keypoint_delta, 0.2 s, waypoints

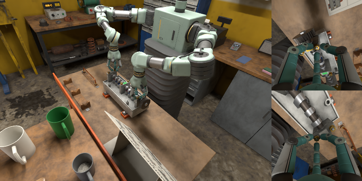R -125 600 936, 0 100 0, -88 0 48, 23, tips 0 -19 146, 17 10 146, -17 9 146. L 40 596 647, 0 100 0, -70 1 -71, 24, tips 0 20 146, 17 -10 146, -17 -10 146. Base. Camera 780, 3 65 76, 100 -5 0

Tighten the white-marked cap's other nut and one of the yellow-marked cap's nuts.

R500500501510500516491500483t500500499i500500500m499500499 L500500500516500495483500506t500500499i500501500m500500499 B500500500
